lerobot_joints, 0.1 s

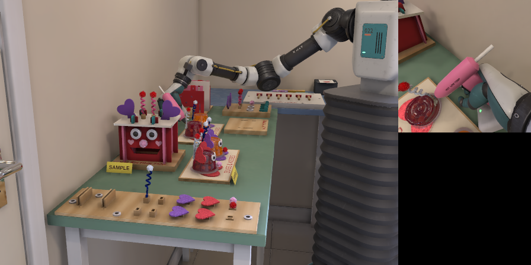R joints 24 46 79 50 -70 26, 532 -509 59, 6 38 -92, 89 -44 -13, 0, tips 10 21 124, 19 32 89, 5 32 89, -8 25 74, -16 26 84. Torso joints 360. Base. Camera 1346 811 434, -56 -78 -27, -81 58 0
{"j1.pos": 24.4, "j2.pos": 46.1, "j3.pos": 78.9, "j4.pos": 50.4, "j5.pos": -69.9, "j6.pos": 26.1, "grip.pos": 0, "thumb_x.pos": 10.2, "thumb_y.pos": 20.6, "thumb_z.pos": 123.7, "index_x.pos": 19.2, "index_y.pos": 31.8, "index_z.pos": 88.5, "middle_x.pos": 5.2, "middle_y.pos": 32.3, "middle_z.pos": 89.1, "ring_x.pos": -8.3, "ring_y.pos": 25.1, "ring_z.pos": 74.0, "little_x.pos": -16.4, "little_y.pos": 25.6, "little_z.pos": 83.5, "t1.pos": 360.0, "forward.pos": 0.0, "left.pos": 0.0, "turn_left.pos": 0.0}

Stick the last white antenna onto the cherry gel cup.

{"j1.pos": 23.6, "j2.pos": 47.5, "j3.pos": 80.2, "j4.pos": 51.5, "j5.pos": -70.2, "j6.pos": 26.9, "grip.pos": 0, "thumb_x.pos": 10.0, "thumb_y.pos": 21.9, "thumb_z.pos": 123.4, "index_x.pos": 19.0, "index_y.pos": 30.7, "index_z.pos": 85.4, "middle_x.pos": 5.3, "middle_y.pos": 28.4, "middle_z.pos": 80.4, "ring_x.pos": -8.5, "ring_y.pos": 25.7, "ring_z.pos": 70.7, "little_x.pos": -11.6, "little_y.pos": 25.0, "little_z.pos": 80.3, "t1.pos": 360.1, "forward.pos": -0.1, "left.pos": 0.1, "turn_left.pos": 0.0}
